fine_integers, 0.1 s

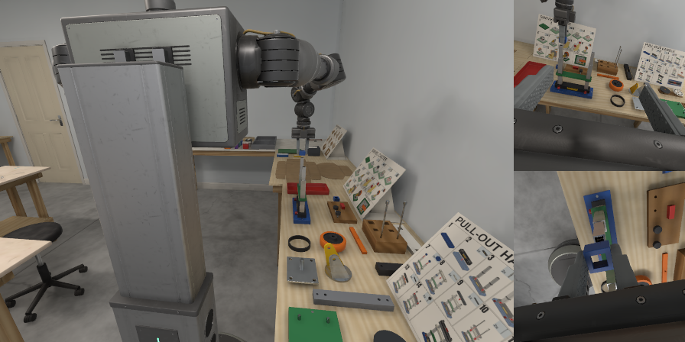R 623 -364 1063, -1 0 -100, 4 -100 0, 29. L 470 72 1187, 0 -99 -16, -100 0 0, 110. Base. Camera -522 -293 1353, 94 13 -33, 13 -99 -2
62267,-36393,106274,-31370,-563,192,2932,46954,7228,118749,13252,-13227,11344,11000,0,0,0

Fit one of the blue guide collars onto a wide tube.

62990,-36532,105154,-31456,-289,52,38,46881,7226,118775,13237,-13234,11352,11000,5,0,1
